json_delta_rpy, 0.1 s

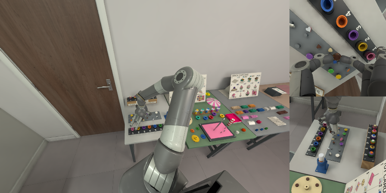R 494 -166 56, -1 2 -100, -32 95 2, 18, tips 0 -24 158, 30 116 164, 0 18 160, -30 113 166. Camera 11 111 825, 64 -41 -66, -54 -84 0

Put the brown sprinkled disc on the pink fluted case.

{"arm": {"position": {"x": -5.3, "y": 20.8, "z": 0.3}, "rotation": {"roll": 0.0, "pitch": -0.2, "yaw": 0.4}, "grip": 0.10}}
